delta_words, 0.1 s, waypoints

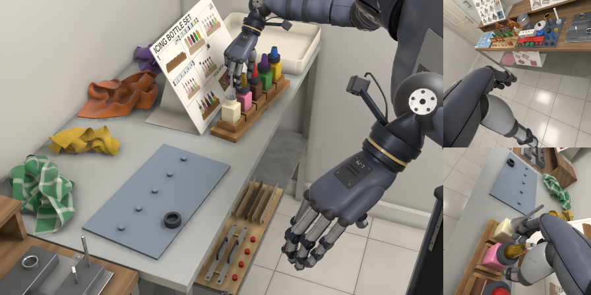R 62 854 1423, 0 100 0, -60 0 -80, 47, tips 15 15 124, 24 78 126, 7 78 126, -10 40 66, -22 39 59. L 143 561 524, 0 100 0, 90 0 44, 96, tips 15 12 123, 21 -106 124, 4 -106 125, -13 -107 122, -28 -104 102. Camera 997, 0 62 79, 100 0 0

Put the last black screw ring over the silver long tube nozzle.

R right 0 cw 1 open 1t499501500i500500500r500499499l501500500 L right 1 near 1
